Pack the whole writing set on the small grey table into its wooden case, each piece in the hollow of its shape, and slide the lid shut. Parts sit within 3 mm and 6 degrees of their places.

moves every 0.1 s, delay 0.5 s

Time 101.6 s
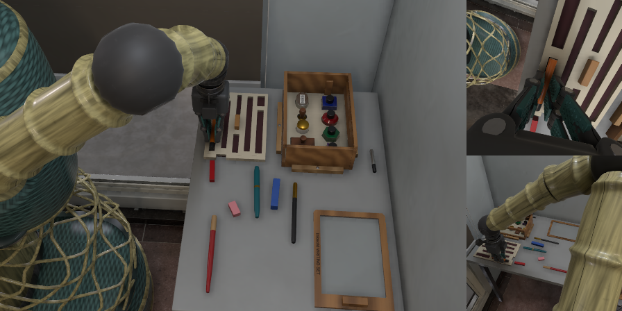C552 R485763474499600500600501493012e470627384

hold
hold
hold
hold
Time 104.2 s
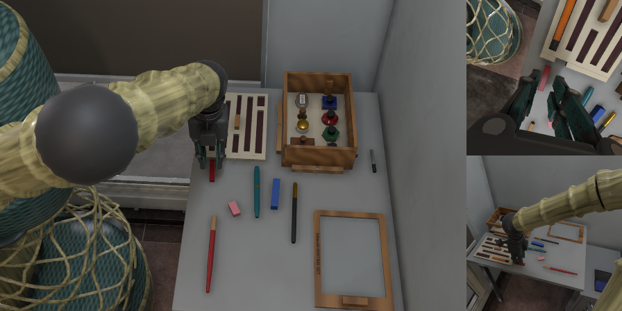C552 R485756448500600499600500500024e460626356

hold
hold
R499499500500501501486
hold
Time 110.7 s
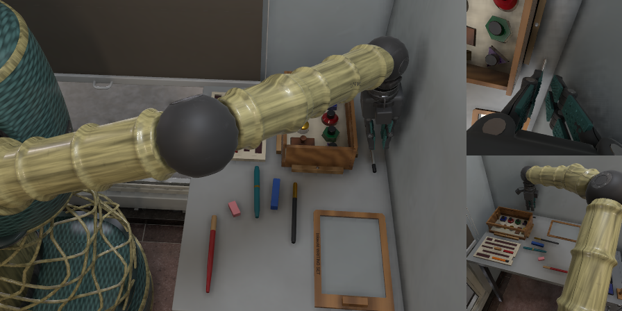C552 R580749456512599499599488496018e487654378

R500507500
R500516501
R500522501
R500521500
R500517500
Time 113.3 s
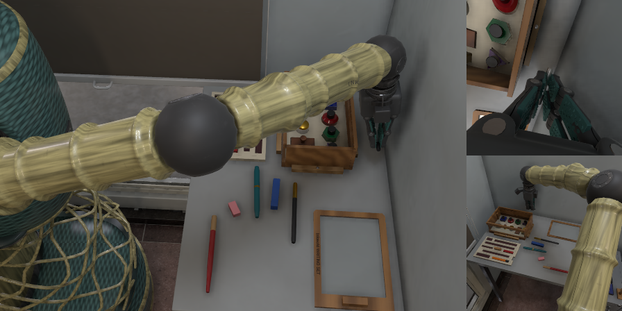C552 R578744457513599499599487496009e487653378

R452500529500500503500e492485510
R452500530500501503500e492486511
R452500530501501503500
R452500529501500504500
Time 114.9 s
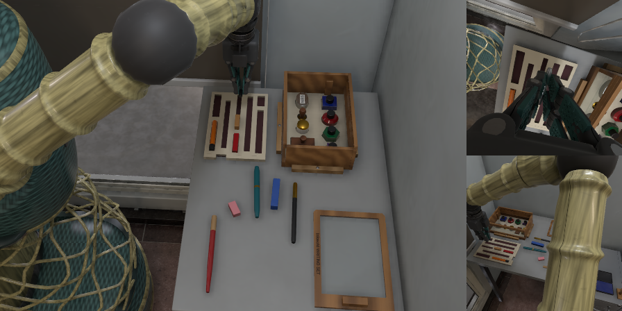C552 R502750500500600499600500493009e473630399

hold
R501503500
R501506500
R500508500
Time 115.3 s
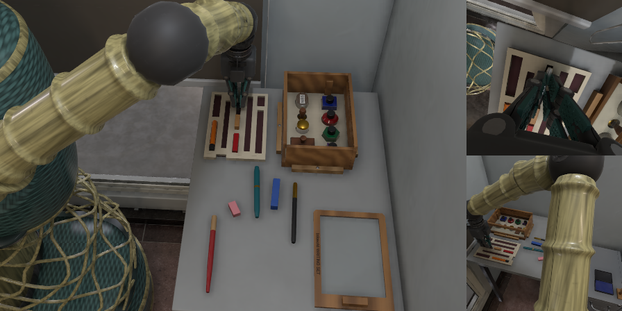C552 R501760501500600500600500493009e477634404

R500507500
R500504500
hold
R499500500
hold
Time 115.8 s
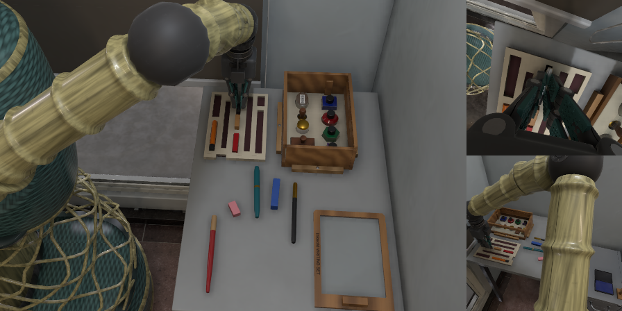C552 R501762501500600500600500493009e477635404

R500500500500500500503
hold
hold
hold
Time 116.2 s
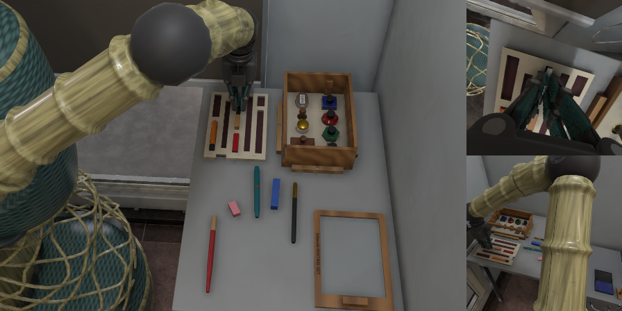C552 R501764501500600500600500493009e477636405

hold
hold
R500492501
R501481501
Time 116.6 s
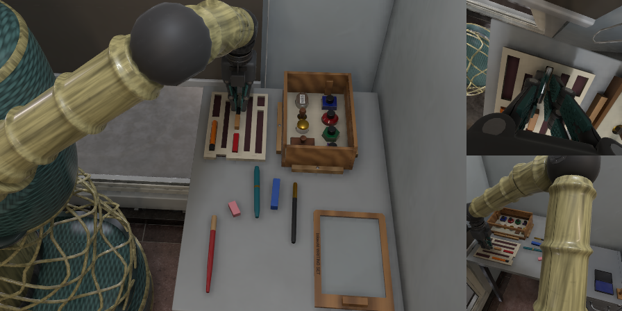C552 R501764500500600500600500493012e477636405

R501468499e492489488
R501459496e489486482
R504459485e487485474
R507464472500501500516e487487466
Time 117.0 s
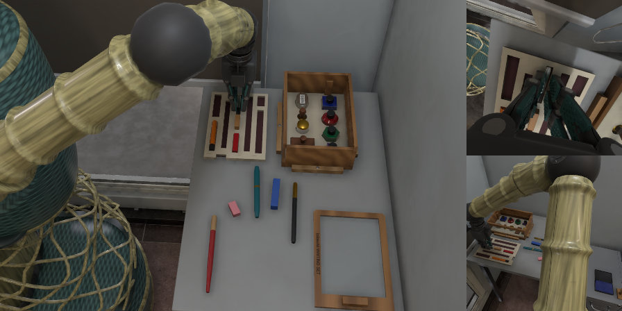C552 R501763500500600500600500493012e478636405

R510478460e490493460
R512491453499501501500e492498458
R513499450499501501500e493502459
R513500450500501500500e491502458
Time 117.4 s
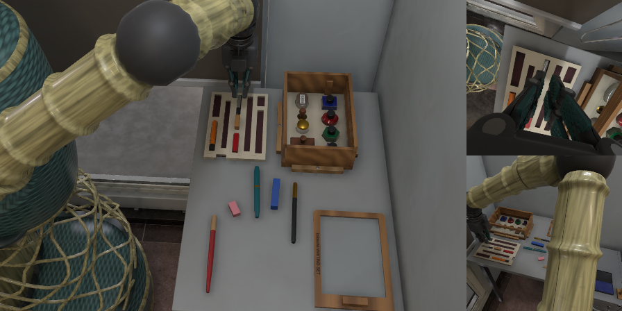C552 R502746498500600500600500493012e472629397

R513499450500502500500e490503459
R513499450e490504461
R513500450499501500500e489505462
R513501451499501500500e488506463
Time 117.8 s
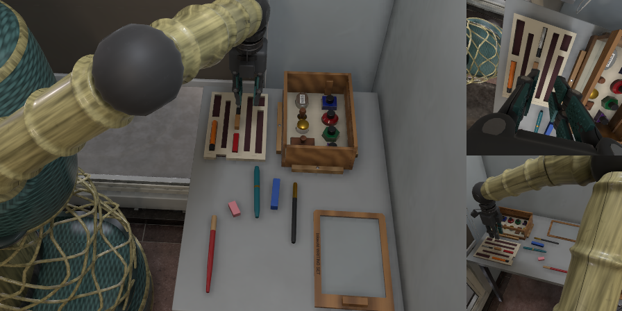C552 R507740481500600500600500492028e470627383

R513503451e488508464
R512506453499501500500e490509466
R510517461
R508528470499501500500
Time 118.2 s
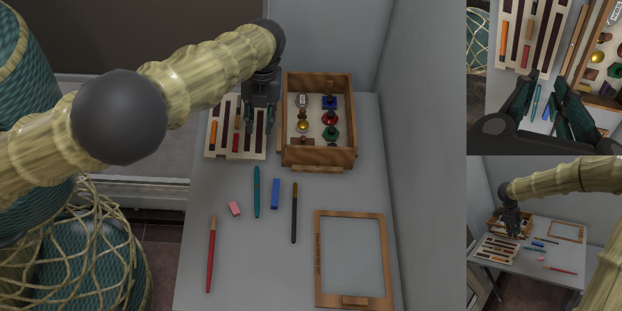C552 R514740459499600500599501490028e466629364

R505529484
R502523494
R500513499
hold
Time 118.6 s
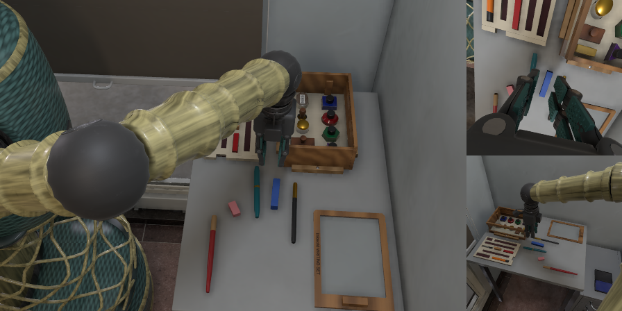C552 R520742438500600500599500488028e461632348

hold
hold
hold
R500506501e503506498
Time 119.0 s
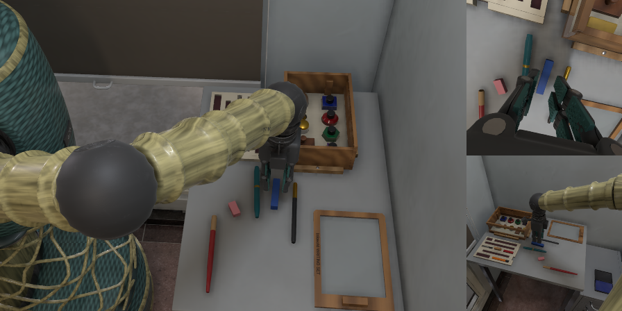C552 R522754431499600499599501488028e463637344

R500514501
R500519500
R499519500
R499515501
R500510500
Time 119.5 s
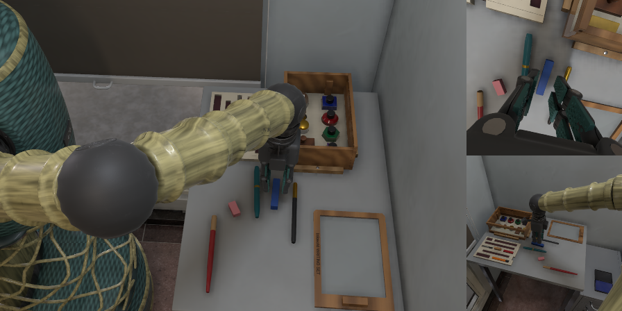C552 R522754432499600499599500488028e464637344

R500505500
hold
hold
R500500500501500500485
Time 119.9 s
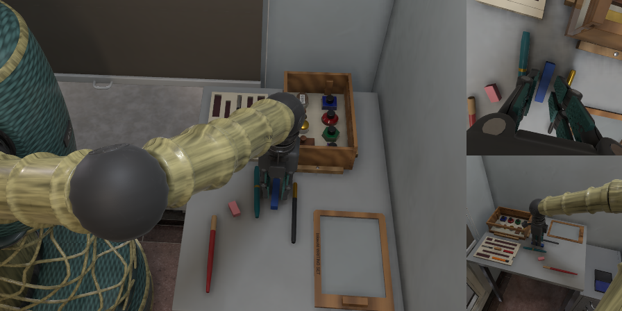C552 R521761432499600499599501488028e467640345

hold
hold
hold
hold
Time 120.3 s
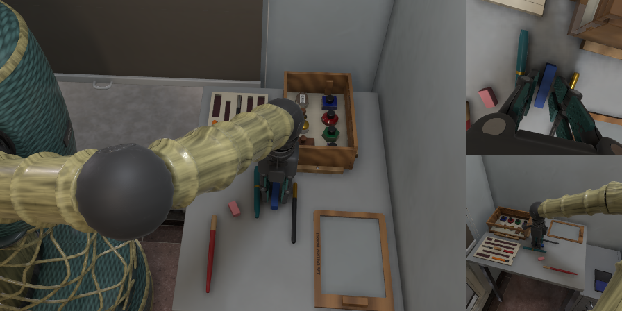C552 R521764432499600499599500488028e468641346

hold
R499491501
R498481504
R494472513e493488504
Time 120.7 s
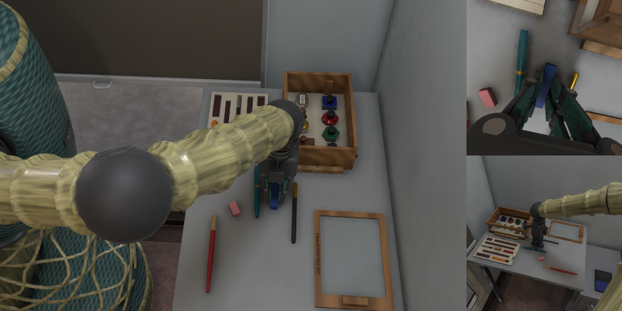C552 R521764432499600500599501488016e467642345

R489468524e494485511
R484477536499499500500e500485522
R479489545e506487531
R478498548500499500500e510490535
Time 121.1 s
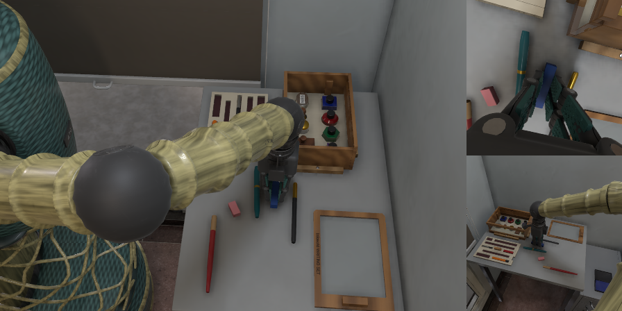C552 R521762432499600500599501488016e467641345

R478500548e510491537
R477501548501499500500e509493538
R477501549e508494539
R477501548500499501500e508495540
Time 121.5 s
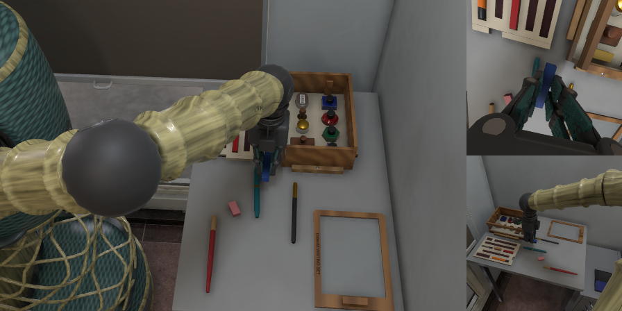C552 R515751444500600499599500488016e465635350

R477500548500498501500e507495541
R478500548e505496541
R478501547501499500500e504497541
R479505544501499500500e505500540
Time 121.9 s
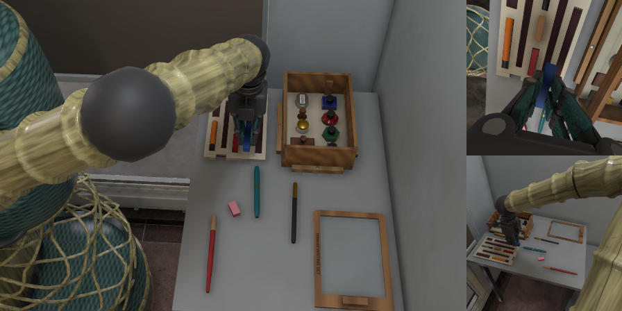C552 R505751465500600499599500490016e468630367

R482510539e506503537
R489517525e506507527
R495519511e506508516
R499512502
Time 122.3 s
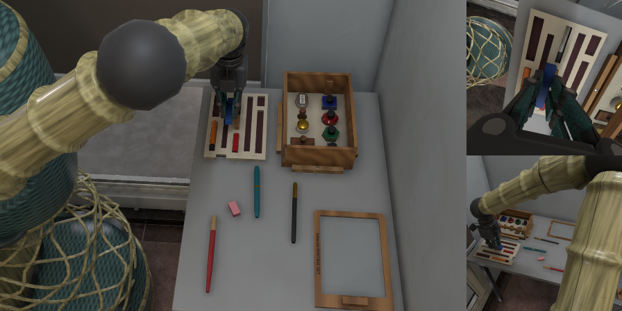C552 R493751488500600499600500492016e471627390

hold
hold
R500500500
hold
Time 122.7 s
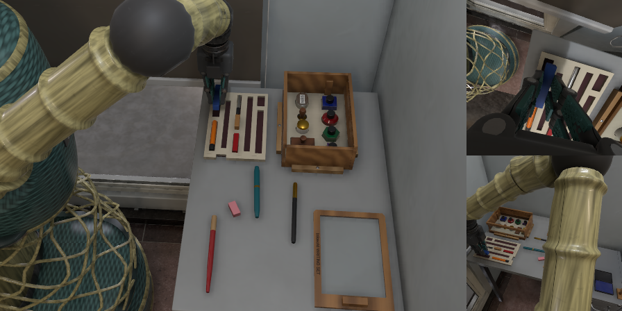C552 R487757500500600499600500492016e472629402

R499502500500499500500
R499504500
R499506500
R500507500
R500507500
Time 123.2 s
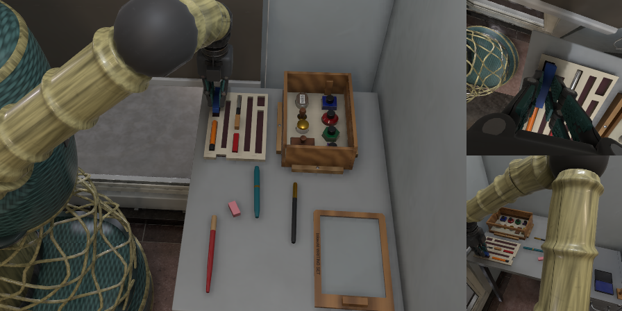C552 R487759500500600500600500492016e473630404

R500506500
hold
R500501500
hold
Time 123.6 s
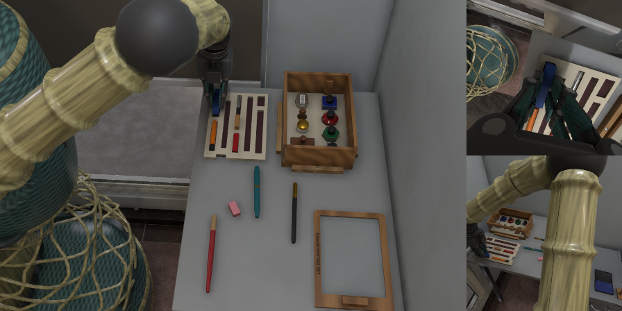C552 R487761500500600499600500493016e474630404

hold
R499500500500500500503
hold
hold
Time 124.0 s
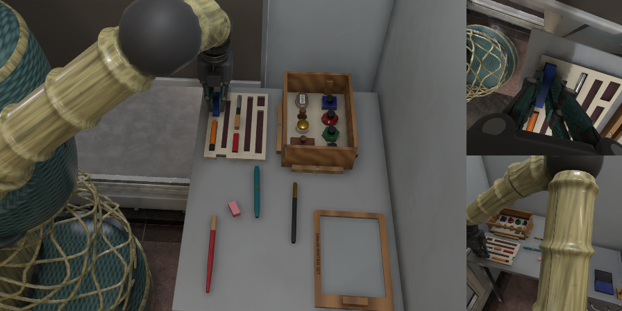C552 R487763500499600500600501493016e474631405

hold
hold
hold
R500492500
R501483499
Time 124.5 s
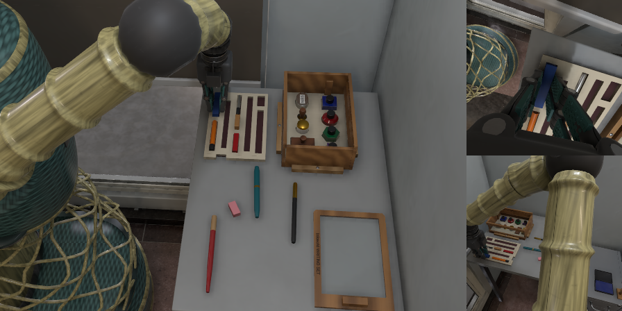C552 R487763500500600500600500493019e474631405

R503475492e493492483
R505474483500500500507e493492473
R510481470e493494465
R514491459500499500500e495498460
R516498454e496502457
R516500453500499500500e495503457
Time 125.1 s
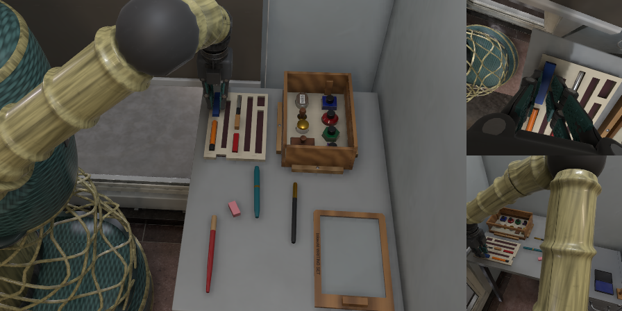C552 R487760500500600500600500493019e473630404

R515500453e493504458
R515499454499499500500e492505459
R516499453e491506460
R516499453499499500500e489506460
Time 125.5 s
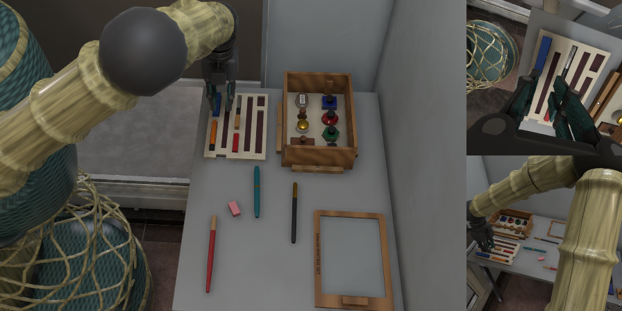C552 R491752487500600500600500494026e470627389

R515499453e488507461
R515499454e487508462
R515499456500499500500
R514501461
